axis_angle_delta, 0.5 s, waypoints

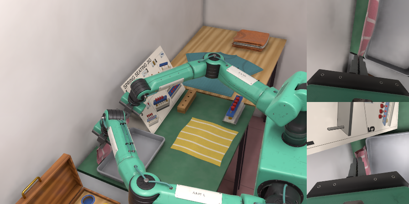R 769 -198 150, 46 -7 -89, -88 13 -46, 2. L 798 12 150, 45 -6 -89, -88 13 -46, 3. Base. Camera 171 901 1200, 30 -73 -62, -94 -33 -6

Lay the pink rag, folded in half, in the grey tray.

right position: -7.6 1.2 -8.3; rotation: -0.64 0.55 -0.53 0.1; gripper: 0.0
left position: -7.7 1.3 -8.4; rotation: 0.45 -0.88 0.18 0.1; gripper: 0.6
base: 0.0 0.0 0.0
